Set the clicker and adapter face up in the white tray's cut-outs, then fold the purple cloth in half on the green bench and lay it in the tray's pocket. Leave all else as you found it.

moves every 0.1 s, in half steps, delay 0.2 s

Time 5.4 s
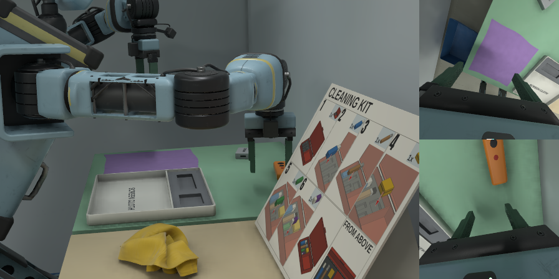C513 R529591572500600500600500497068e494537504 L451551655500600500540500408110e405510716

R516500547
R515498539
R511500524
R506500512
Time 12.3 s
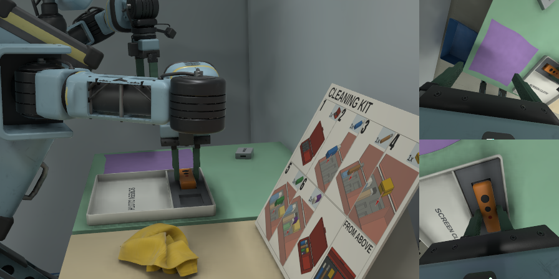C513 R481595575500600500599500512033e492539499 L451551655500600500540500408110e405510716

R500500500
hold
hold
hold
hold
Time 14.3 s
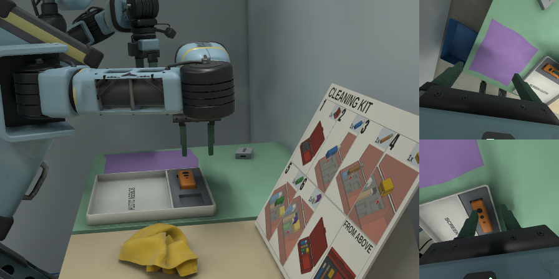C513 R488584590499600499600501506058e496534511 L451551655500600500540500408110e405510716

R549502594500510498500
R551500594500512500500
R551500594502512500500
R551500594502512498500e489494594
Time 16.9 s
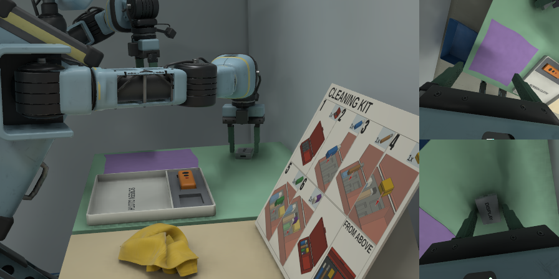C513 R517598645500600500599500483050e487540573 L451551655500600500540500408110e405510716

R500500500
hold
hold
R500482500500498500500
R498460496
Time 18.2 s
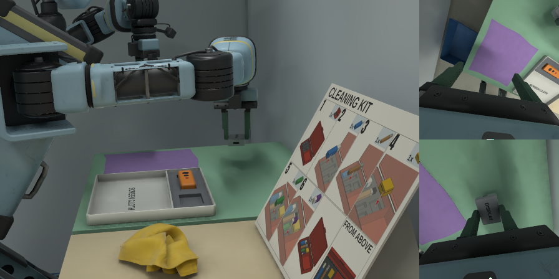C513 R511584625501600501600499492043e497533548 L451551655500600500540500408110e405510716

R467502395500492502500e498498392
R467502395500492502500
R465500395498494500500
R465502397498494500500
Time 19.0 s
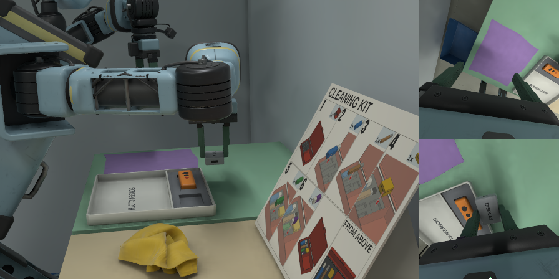C513 R496584580500600500600500503043e493534503 L451551655500600500540499408110e405510716

R467500399498492502500
R467502403500492502500
R475514419500494500500
R482530441498496500500
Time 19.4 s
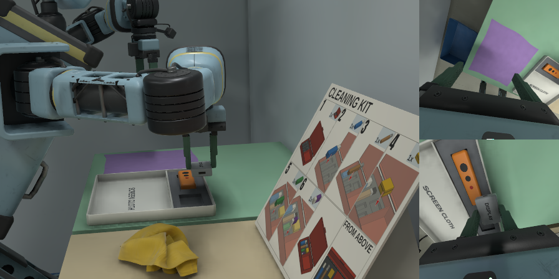C513 R489584558500600500600500509043e481535481 L451551655500600500540499408110e405510716

R489534468
R496530488
R500516498
hold
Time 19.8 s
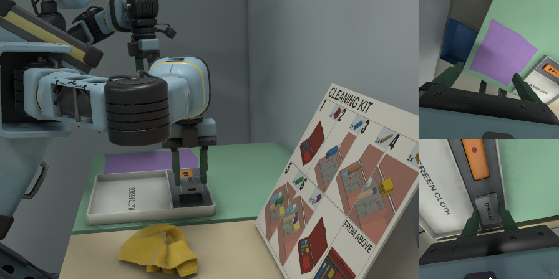C513 R485589544500600500599500513043e470536469 L451551655500600500540500408110e405510716

hold
hold
R500500500
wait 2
R500502500
R500506496
R500508494
R500510496
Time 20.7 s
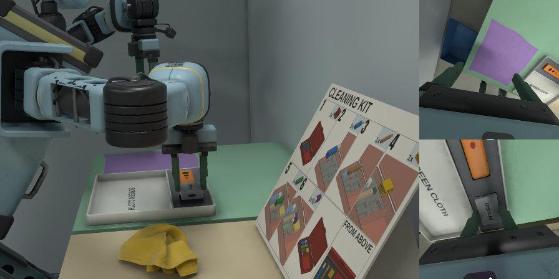C513 R485592544500600500599500513043e469536468 L451551655500600500540500408110e405510716

R500510500
R500510500
R500510500
R500510500
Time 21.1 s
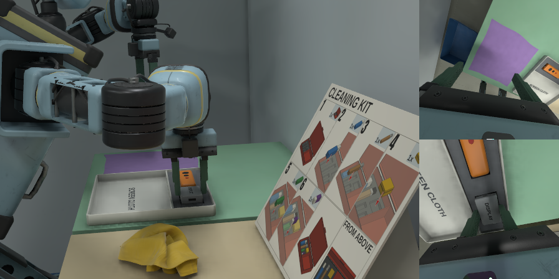C513 R485594543500600500599500513043e469537468 L451551655500600500540500408110e405510716

R502510500
R502510500
R500500500
hold
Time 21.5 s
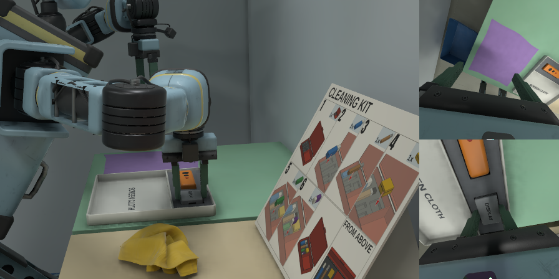C513 R485596543500600500599500513043e469537468 L451551655500600500540500408110e405510716

hold
hold
hold
hold
R500500500500500500510
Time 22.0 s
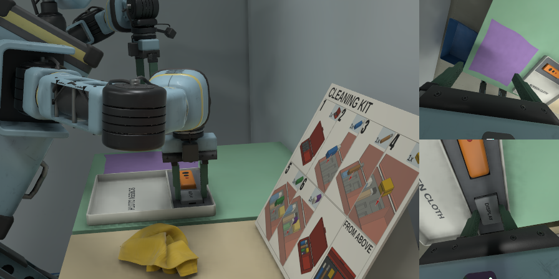C513 R485596543500600500599500513043e469537468 L451551655500600500540500408110e405510716

R500500500500500500507
hold
hold
R502494500 L502502502500498500460
R500478500 L508506506500492500460
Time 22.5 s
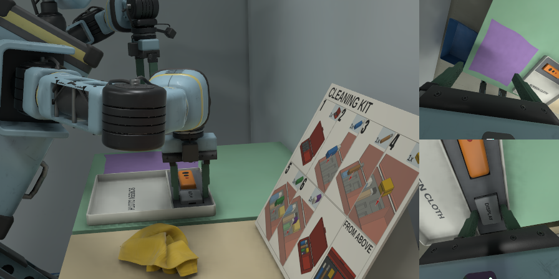C513 R485596543500600500599500513050e469537468 L451551655500600500540500408110e405510716

R502460506 L516512513500486500460
R507446526500498500500 L525520519500478500460
R516448553500496500500 L535524525500470500460
R525470579500496500500 L541528529500466500473
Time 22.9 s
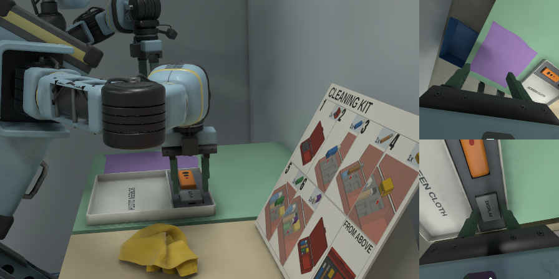C513 R485591544500600500599500513050e469536468 L453552657500600500545500411073e405511716

R531494595500494500482 L541530529500464500500
R533504601500494500500e569502594 L539530529500464500500
R531504601500494500500 L541528529500464498500
R531502601502494500500 L541530529500464498500e508506496
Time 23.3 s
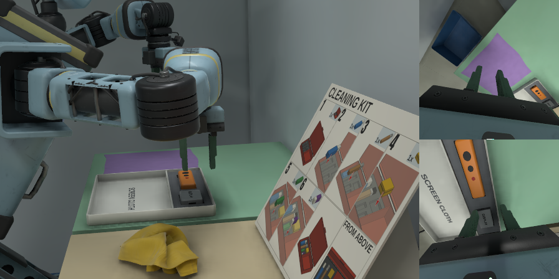C513 R490584559500600500599500516041e483536483 L461558663500600500565500424032e407514716

R531504601502492500500 L541530529500464500500
R531504601500492500500 L541528529500464500500
R531504601500494500500 L541530529500466500500
R531504601502494498500e519496601 L541530529500466498500
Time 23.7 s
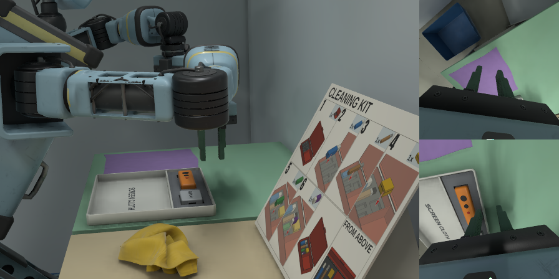C513 R497585581500600500598500521032e494537504 L470565669500600499584500445032e409516715

R531504601502494498500 L541530529502464498500
R533502601502494500500 L539528529502464500500
R533504601502494500500 L541528529500464500500
R533504601500492498500 L541530529500464498500
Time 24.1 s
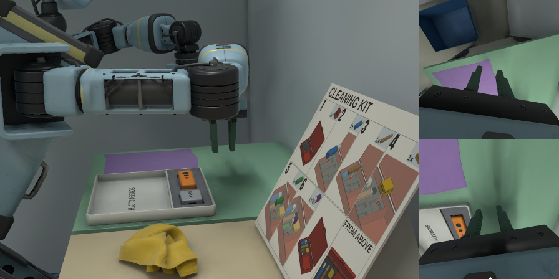C513 R503586603500600500597500526032e498537527 L479571676500600500595500469032e412519714

R533504601500492498500 L541530529500464498500
R531504599502494500500 L541530529500464500500
R531504595502494500500 L541528529500464500500
R527504581 L539528529500466498500
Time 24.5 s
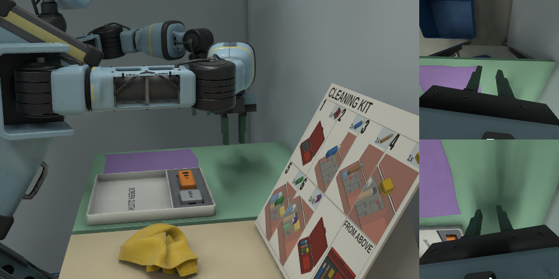C513 R511586628499600499595501531032e495537556 L489579683500600500600500500032e418524710

R522502567502496498500 L537526527500468498500
R516502547 L531522521500472500500
R511502528502498498500 L525518517500478500500
R508500512 L520514513502484500500
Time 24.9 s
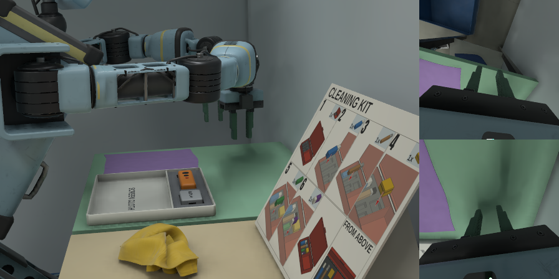C513 R515587643499600499594501534032e489536571 L496584689500600500597500522032e421526707

L512508508502490500500
hold
hold
L500500500500500498500
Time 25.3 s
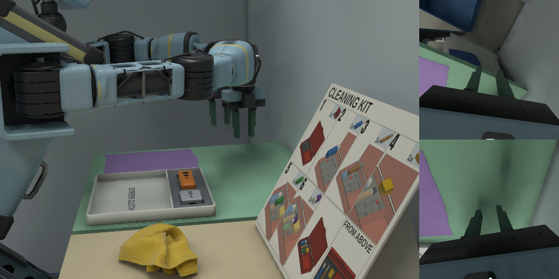C513 R517587647500600500594500535032e486536576 L500587691499600500594501535032e425528704

hold
hold
L500500500 B498501499
B490504492
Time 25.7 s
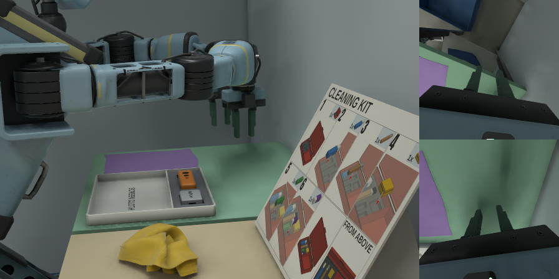C513 R517587647500600500594500535032e486536576 L500587692500600500594500535032e424528705

B477509481
L494496500500500500500 B464516470
B454521463
B448523458
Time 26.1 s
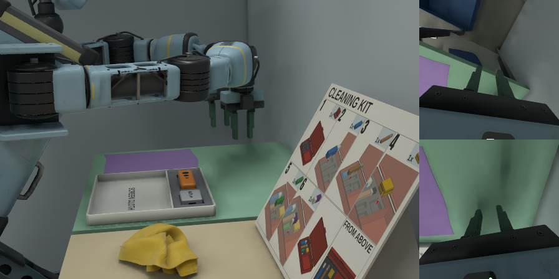C513 R515588643499600500595501532032e481536573 L499588688500600500595500533032e423528703

L500500500 B447524457
B451522460
B459518466
B470513475
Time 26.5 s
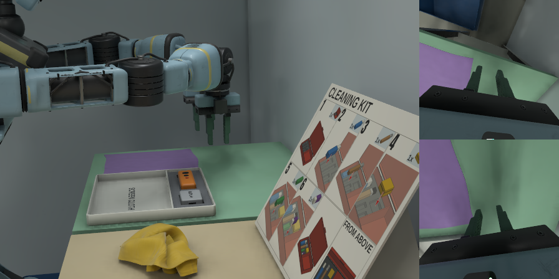C513 R497587626500600500598500521032e456536561 L487587673500600500598500521032e414528697

B484507487
hold
hold
hold
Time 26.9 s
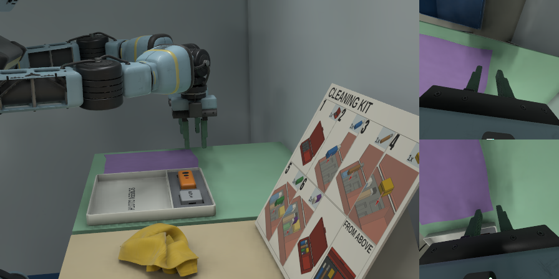C513 R484587616500600500599500513032e439536554 L478587663500600500599500513032e407528693

hold
hold
hold
hold
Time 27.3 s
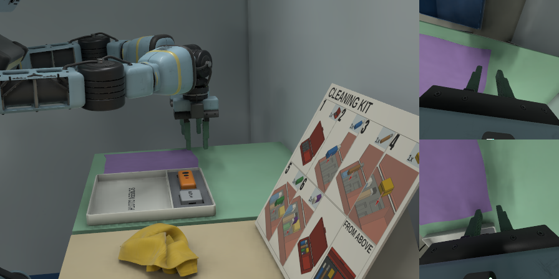C513 R485587616500600500599500513032e439536554 L479587664500600500599500513032e408528693

R498516500 L496514504
R494530502 L492530508
R494546502500498502500 L490546512500498502500
R496550502 L492550510
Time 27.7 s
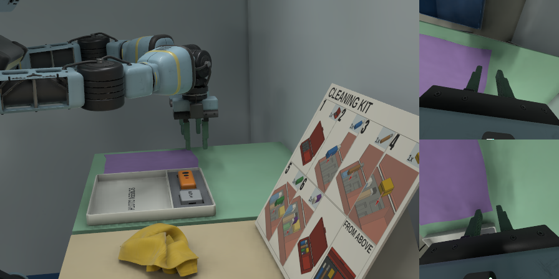C513 R485588616500600500599500513032e439536554 L479588664500600500599500513032e408529693

R498542500498500502500 L494542506500500502500
R498528500 L498528502500500502500
R500514500 L500514500
hold
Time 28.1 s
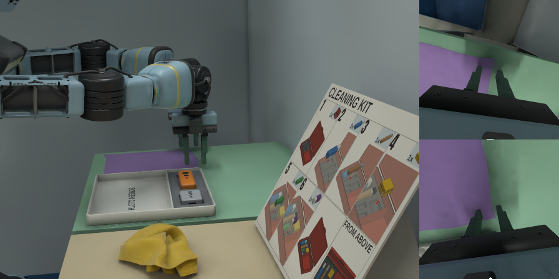C513 R484598617499600499599502514032e438542555 L477598666499600500599501514032e407534695

hold
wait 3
R500502500 L500502500
R500504500 L500506500
R500506500 L500508500
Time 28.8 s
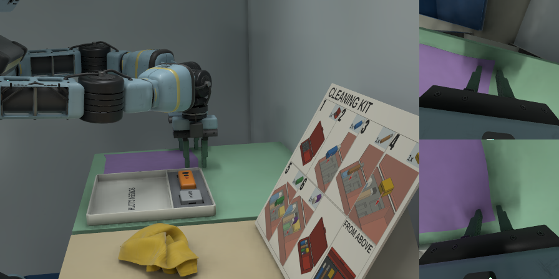C513 R484600617499600499599501514032e438543555 L477600666498600500599502514032e407535695

R500506500 L500506500
R498506500 L500506500
R500508500 L500508500
R500508500
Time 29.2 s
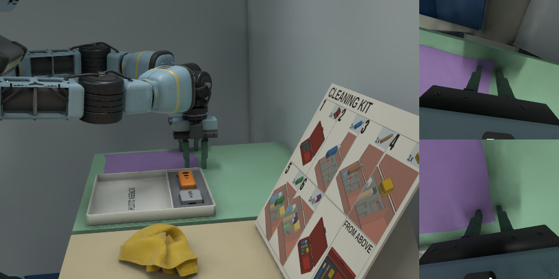C513 R484600617499600499599501514032e438543555 L477601666498600500599502514032e407535695

hold
hold
R498508500500500502495 L498508500500500500495
R494508500 L494508498
R492506500500500500490 L492508498500500500490
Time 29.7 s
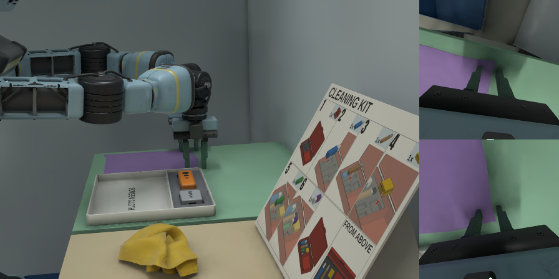C513 R484600617499600499599501514032e438543555 L477601666498600500599502514032e407535694

R494506500 L494508500
R496508500502500500494 L496508500498500500494
R494508500 L494506500
R496508498500500500494 L496508500500500500494
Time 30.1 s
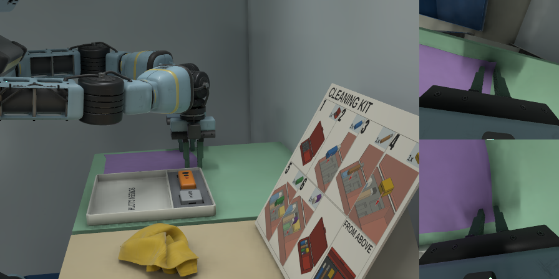C513 R482600616498600499599502514018e438543554 L475601665498600500599502514018e406535696

R496506498 L496508500
R498506498500500500497 L496508500500500500496
R496508498 L494508500
R496508498500500500495 L496508500500500500495
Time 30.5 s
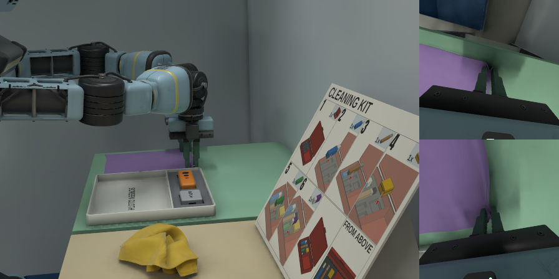C513 R481600616498600500599502514008e439544553 L474601665498600500599502514008e406535696

R494508498 L494508500
R496508498 L494508502
hold
hold
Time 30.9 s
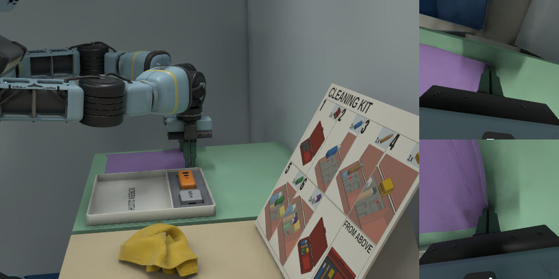C513 R480600616499600500599501514002e439544551 L473601665499600500599501514002e405535697

R488490496 L488492500
R478472495 L476472499
R468448493 L464446499500500500500
R454434490500500498500 L452434496
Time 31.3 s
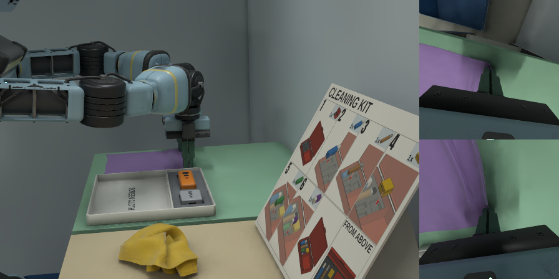C513 R479599616498600500599501514002e440544550 L472599665499600500599501514002e404535698

R442432488 L442434494500500498500
R436440488e509472468 L432442494
R426456486498500500500e507478468 L422456493
R418472485 L416470491
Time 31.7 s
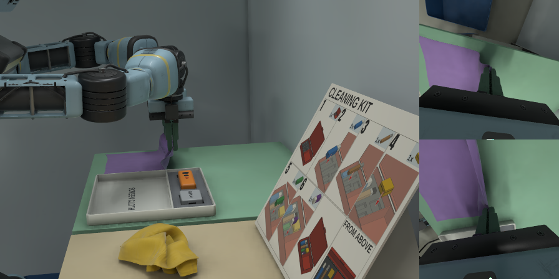C513 R468586615500600501599500514002e442539543 L461586663500600499599500514002e398528706

R416492485 L414492491502500502500
R418510485 L416510491e463496531
R424526486 L424528492
R434536486 L432536494
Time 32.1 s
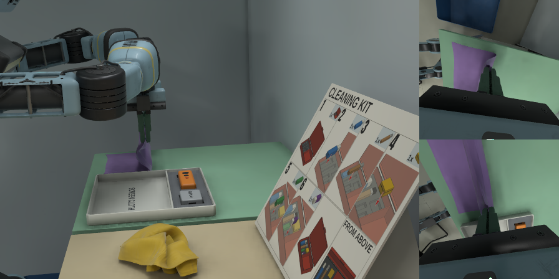C513 R451581612501600501599499514002e443537536 L444581661500600500599500514002e389525714

R442546488 L440544496
R450550490 L448548496
R458552491 L456550497
R464548491 L462548497
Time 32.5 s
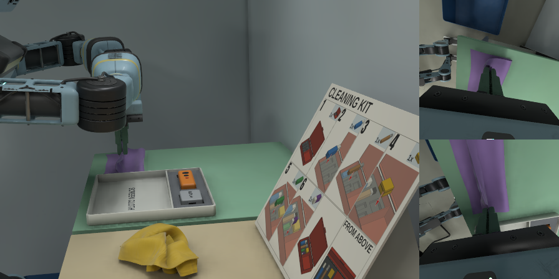C513 R437589610500600501599500515002e443543533 L430589659500600500599500514002e383527719

R472540493e498514498 L470540499
R480528495498502500514e498510502 L478528501500500500514
R484514495e498508504 L482514501
R484506497e500502500 L484504499
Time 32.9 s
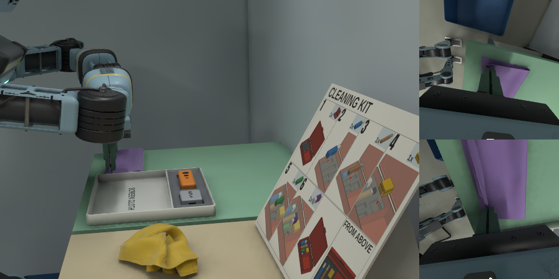C513 R430598609500600501599500514002e442548533 L423598658500600500599500514004e380532721

R492500498e500498502
hold
hold
hold
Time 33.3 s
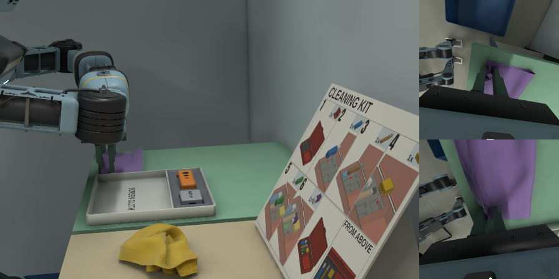C513 R428599608500600500599500514016e442549533 L420599658500600500599500514016e379533722

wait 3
R492498500500500500512 L494498498500500500512
R488494500500500500518 L488494498500500500518
R494478500 L492478500
R506464500 L506464500e500476500
R536464505 L536464505
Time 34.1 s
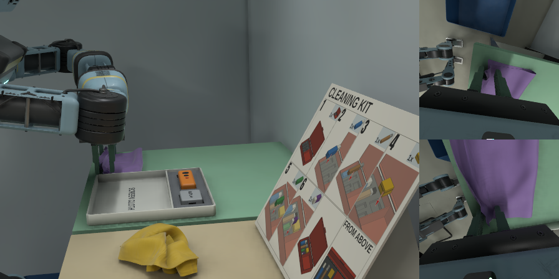C513 R426598608500600500599500514033e442549533 L419599658500600500599500514031e378533722

R564474508 L566472508
R586484513 L584486511
R590498513 L588498511
R576510512e500490508 L576510510
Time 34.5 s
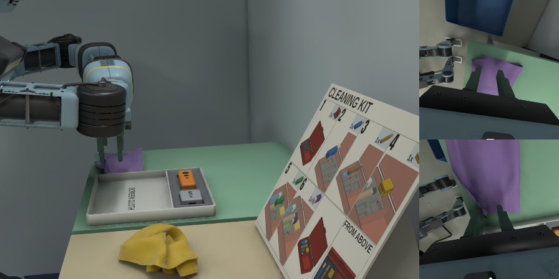C513 R433591609500600500599500514034e443545533 L426592659500600500599500514034e381529721

R558518510e498498508 L560518508
R538520505e498506506 L540520505
R522520503 L522520503
R510512500 L508512502
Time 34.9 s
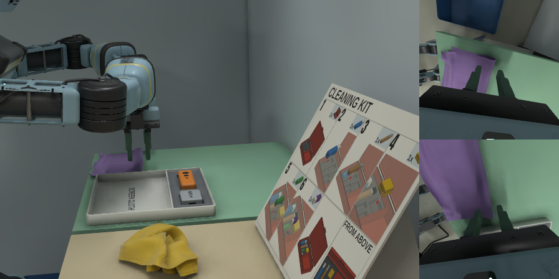C513 R451593612500600500599500514034e443544535 L443594661499600500599501514034e389530715

hold
hold
L500500500
hold
